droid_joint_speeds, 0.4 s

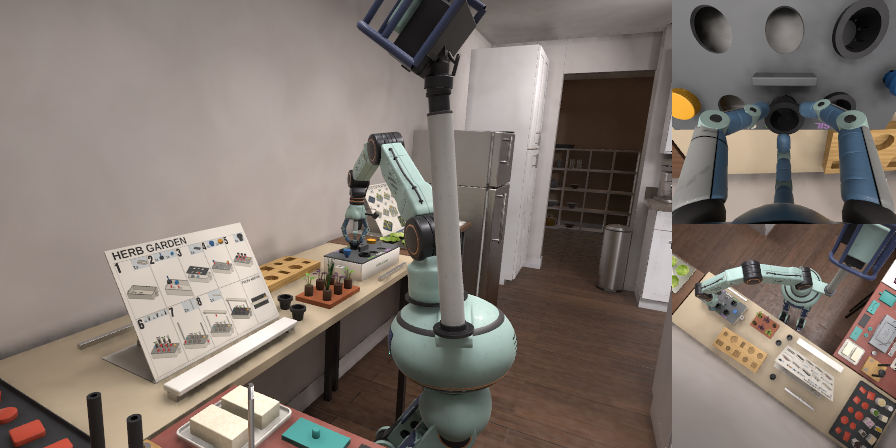R joints 59 44 70 8 62 -107, 309 -528 112, 1 1 -100, 72 70 1, 41, tips 0 -28 146, 25 14 146, -26 15 146. Torso joints 275. Base. Camera -86 1150 517, 27 -94 -19, -96 -28 3

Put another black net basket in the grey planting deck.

[-0.01, 0.05, 0.04, 0.01, -0.09, -0.01, 0.81, 0.000, 0.000, 0.000, 0.002, 0.004, 0.000, -0.003, 0.002, 0.001, 0.000, 0.000, 0.000, 0.000]
